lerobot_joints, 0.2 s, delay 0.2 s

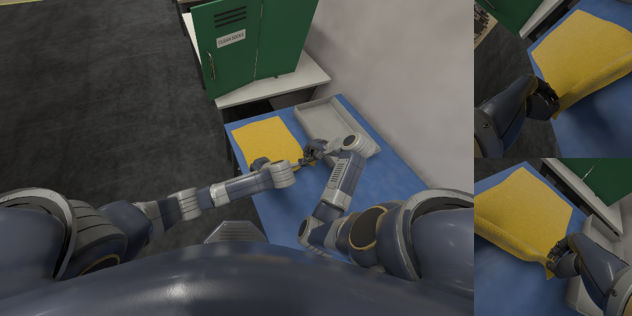R joints 37 12 -8 95 24 -88 -44, 430 -326 80, -15 -1 -99, 93 32 -14, 2, tips 17 41 123, 22 58 125, 4 58 125, -12 53 121, -27 55 110. L joints -31 27 -43 82 -10 -101 89, 351 -118 79, -13 -8 -99, -93 -33 15, 1, tips 17 -42 123, 21 -58 125, 4 -57 125, -12 -53 121, -28 -55 109. Torso joints 673. Base. Head 0 62. Camera 97 -1 715, 47 0 -88, 0 -100 0
{"right_j1.pos": 37.1, "right_j2.pos": 11.5, "right_j3.pos": -7.8, "right_j4.pos": 95.3, "right_j5.pos": 23.8, "right_j6.pos": -87.8, "right_j7.pos": -44.5, "right_grip.pos": 2, "right_thumb_x.pos": 17.1, "right_thumb_y.pos": 40.7, "right_thumb_z.pos": 123.3, "right_index_x.pos": 21.6, "right_index_y.pos": 57.9, "right_index_z.pos": 125.4, "right_middle_x.pos": 4.2, "right_middle_y.pos": 58.0, "right_middle_z.pos": 124.9, "right_ring_x.pos": -12.4, "right_ring_y.pos": 53.2, "right_ring_z.pos": 121.4, "right_little_x.pos": -27.1, "right_little_y.pos": 55.2, "right_little_z.pos": 109.6, "left_j1.pos": -31.1, "left_j2.pos": 27.4, "left_j3.pos": -43.0, "left_j4.pos": 81.7, "left_j5.pos": -10.5, "left_j6.pos": -100.8, "left_j7.pos": 88.8, "left_grip.pos": 1, "left_thumb_x.pos": 17.1, "left_thumb_y.pos": -42.0, "left_thumb_z.pos": 122.6, "left_index_x.pos": 21.3, "left_index_y.pos": -58.5, "left_index_z.pos": 125.2, "left_middle_x.pos": 3.9, "left_middle_y.pos": -57.3, "left_middle_z.pos": 124.9, "left_ring_x.pos": -12.3, "left_ring_y.pos": -53.1, "left_ring_z.pos": 121.1, "left_little_x.pos": -28.0, "left_little_y.pos": -54.9, "left_little_z.pos": 109.4, "t1.pos": 673.4, "forward.pos": 0.0, "left.pos": 0.0, "turn_left.pos": 0.0, "pan.pos": 0.1, "tilt.pos": 62.0}

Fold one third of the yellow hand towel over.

{"right_j1.pos": 32.0, "right_j2.pos": 20.1, "right_j3.pos": -11.1, "right_j4.pos": 88.2, "right_j5.pos": 18.6, "right_j6.pos": -92.1, "right_j7.pos": -35.9, "right_grip.pos": 0, "right_thumb_x.pos": 17.7, "right_thumb_y.pos": 57.1, "right_thumb_z.pos": 116.6, "right_index_x.pos": 20.7, "right_index_y.pos": 46.1, "right_index_z.pos": 121.4, "right_middle_x.pos": 4.7, "right_middle_y.pos": 52.5, "right_middle_z.pos": 122.4, "right_ring_x.pos": -12.4, "right_ring_y.pos": 51.9, "right_ring_z.pos": 121.4, "right_little_x.pos": -27.1, "right_little_y.pos": 55.0, "right_little_z.pos": 109.6, "left_j1.pos": -26.9, "left_j2.pos": 29.8, "left_j3.pos": -38.1, "left_j4.pos": 80.1, "left_j5.pos": -2.6, "left_j6.pos": -99.4, "left_j7.pos": 81.5, "left_grip.pos": 0, "left_thumb_x.pos": 17.2, "left_thumb_y.pos": -57.0, "left_thumb_z.pos": 116.3, "left_index_x.pos": 20.6, "left_index_y.pos": -47.4, "left_index_z.pos": 121.1, "left_middle_x.pos": 4.3, "left_middle_y.pos": -52.1, "left_middle_z.pos": 122.8, "left_ring_x.pos": -12.3, "left_ring_y.pos": -52.1, "left_ring_z.pos": 121.1, "left_little_x.pos": -28.0, "left_little_y.pos": -53.9, "left_little_z.pos": 109.4, "t1.pos": 673.4, "forward.pos": 0.0, "left.pos": 0.0, "turn_left.pos": 0.0, "pan.pos": 0.1, "tilt.pos": 61.9}
